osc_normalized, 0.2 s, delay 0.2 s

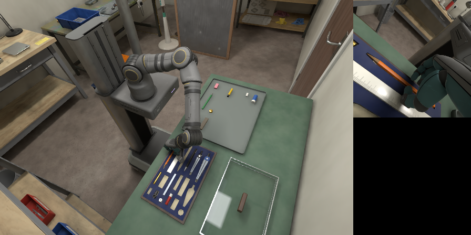R 343 -198 14, 0 -7 -100, -100 7 -1, 7, tips 14 25 91, 15 54 91, 6 36 62. Base. Camera 628 -493 799, -37 49 -79, 87 49 -11

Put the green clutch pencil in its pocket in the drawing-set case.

[0.004, 0.123, 0.076, 0.005, 0.002, 0.000, 0.75, -0.001, -0.010, 0.000, 0.000, 0.012, 0.000, 0.000, 0.000, 0.000, 0.000, 0.000, 0.000]
